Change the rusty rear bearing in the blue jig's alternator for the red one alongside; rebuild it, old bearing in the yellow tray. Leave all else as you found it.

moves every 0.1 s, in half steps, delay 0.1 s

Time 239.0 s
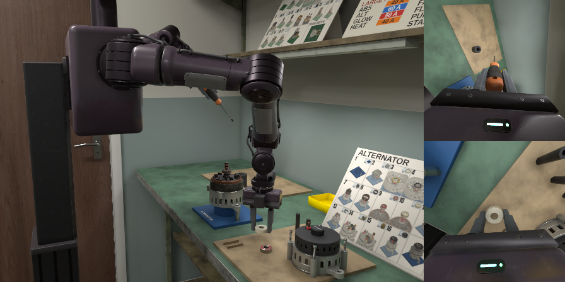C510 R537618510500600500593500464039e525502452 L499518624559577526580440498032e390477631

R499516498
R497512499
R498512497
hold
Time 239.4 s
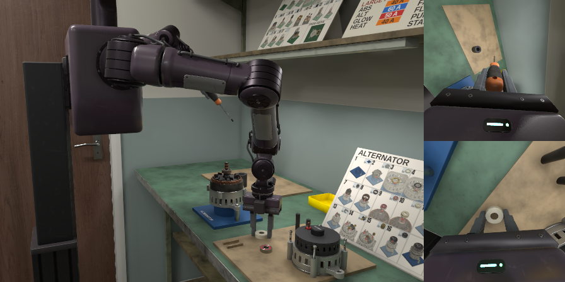C510 R537622510500600500593500464039e525505453 L499519624559577526580440498032e390476631

R499500498
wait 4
R499500498
hold
R499500498
hold
hold
R499500498500500500515
hold
hold
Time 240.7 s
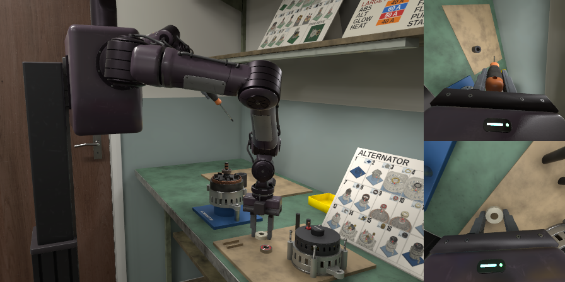C510 R537623510500600500593500464039e525505454 L499519624559577526580440498032e390476631

hold
hold
hold
R498494497
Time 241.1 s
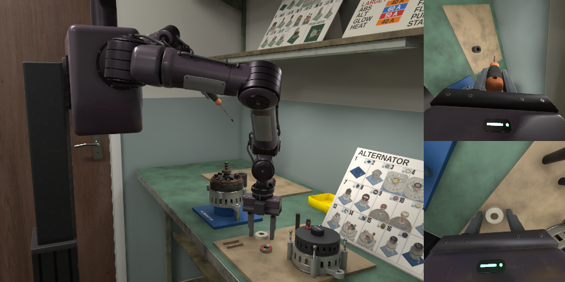C510 R537623510500600500593500464054e525505454 L499519624559577526580440498032e390476631

R498482497
R497466502
R496452508
R490438517500500500496
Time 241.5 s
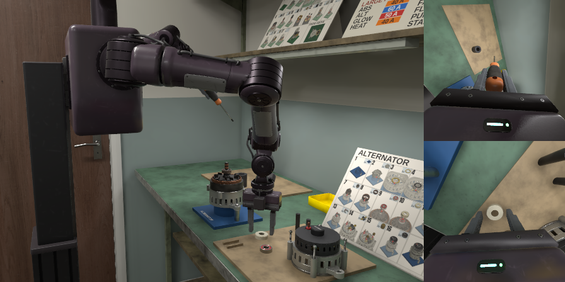C510 R537619511500600500593500464054e525503453 L499519624559577526580440498032e390476631

R484426526e504462509
R479422536e504462519
R474424547e503468529
R470426555e502466538
